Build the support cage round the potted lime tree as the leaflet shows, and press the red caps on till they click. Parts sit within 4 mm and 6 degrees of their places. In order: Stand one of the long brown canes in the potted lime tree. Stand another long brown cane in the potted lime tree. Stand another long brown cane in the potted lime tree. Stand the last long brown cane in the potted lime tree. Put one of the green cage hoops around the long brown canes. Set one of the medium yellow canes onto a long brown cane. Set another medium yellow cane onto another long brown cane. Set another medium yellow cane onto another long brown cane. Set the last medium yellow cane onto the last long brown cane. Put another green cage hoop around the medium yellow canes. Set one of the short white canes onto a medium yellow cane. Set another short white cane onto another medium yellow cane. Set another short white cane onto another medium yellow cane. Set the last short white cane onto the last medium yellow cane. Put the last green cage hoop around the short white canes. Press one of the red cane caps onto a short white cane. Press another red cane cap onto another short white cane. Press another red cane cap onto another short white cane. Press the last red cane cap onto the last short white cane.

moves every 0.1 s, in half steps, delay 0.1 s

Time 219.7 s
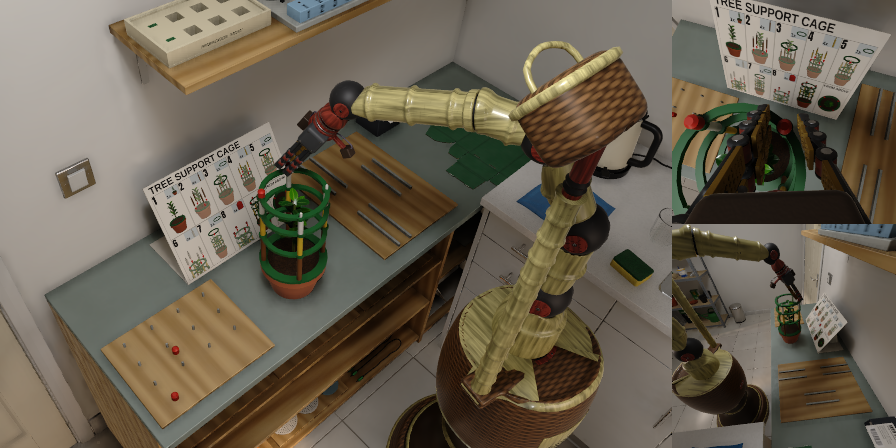C548 R490769537455587522545500589032e616690478

R524486489
R542476477
R540470459501498502500
R521474445500496500500
R491482429499492498500
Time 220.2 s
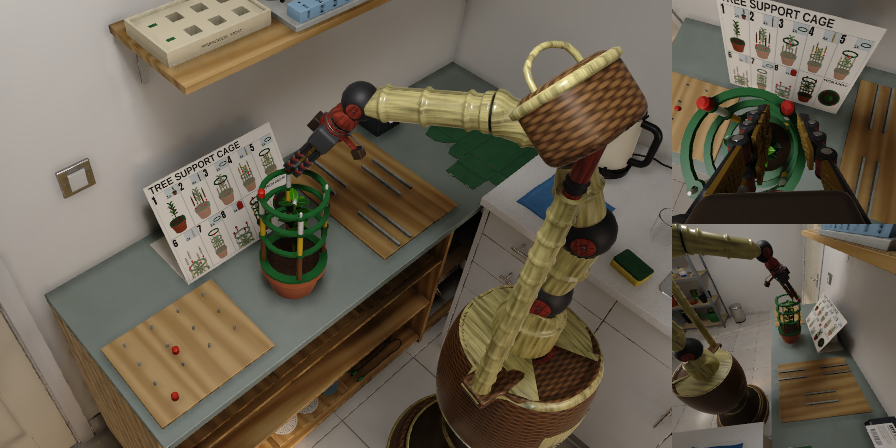C548 R496765532454586522544500590032e623688475

R466486417499488498500
R448492408499488498500
R440494403500488500500
R434504405498488501500
R431516409498486501500
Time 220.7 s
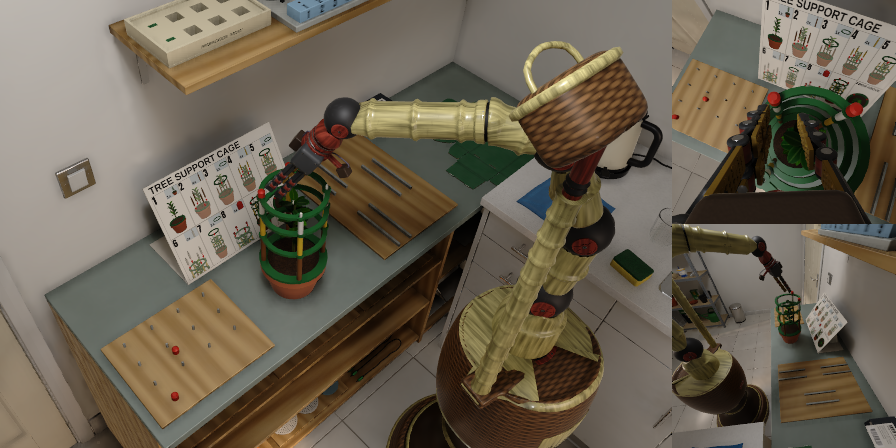C548 R485764510454587519536499593032e620688472

R431534416498486501500
R433548422498486501500
R436562430499488503500
R439572438499488503500
R445580443499488503500
